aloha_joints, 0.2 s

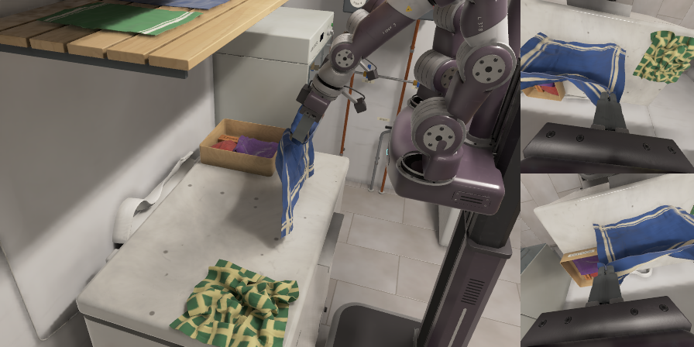R joints -36 -4 15 125 -26 30 58, 354 -33 332, 36 -1 -93, 0 100 -1, 3. L joints 4 -19 25 130 4 23 -8, 356 204 333, 37 0 -93, 1 100 0, 2. Torso joints 829. Base. Camera 149 1104 812, 27 -79 -54, -94 -33 2
[0.072, -0.335, 0.428, 2.261, 0.074, 0.406, -0.144, 0.02, -0.634, -0.077, 0.258, 2.189, -0.459, 0.518, 1.010, 0.03, 0.829, 0.000, 0.000, 0.000]

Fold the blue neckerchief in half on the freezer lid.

[0.076, -0.333, 0.255, 2.348, 0.082, 0.466, -0.150, 0.00, -0.660, -0.150, 0.223, 2.207, -0.460, 0.586, 1.015, 0.01, 0.829, 0.000, 0.000, 0.000]
